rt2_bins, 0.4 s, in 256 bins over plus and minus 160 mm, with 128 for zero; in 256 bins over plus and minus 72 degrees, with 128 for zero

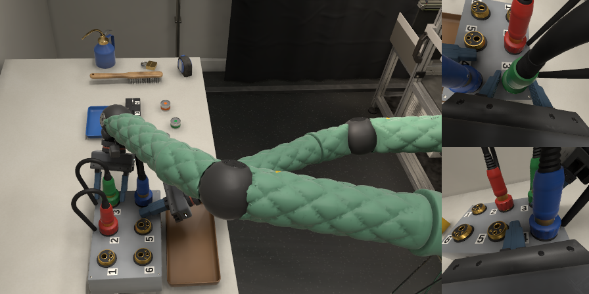R 738 649 93, 42 84 -33, 90 -45 0, 0. L 835 692 104, -45 47 -75, 72 69 0, 59. Camera 45 1106 1183, 49 -51 -71, -67 -74 8

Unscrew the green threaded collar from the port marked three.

0 128 128 128 128 128 128 255 127 129 129 128 128 129 212
